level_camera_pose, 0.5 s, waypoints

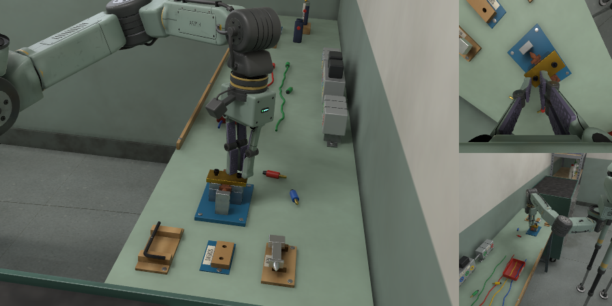R 51 466 903, 0 100 -1, -67 1 74, 15. Base. Camera 543, 3 44 90, 100 -6 0
R513617476500600499433501574015 B500500500

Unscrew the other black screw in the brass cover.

R513617474500600500541500591015
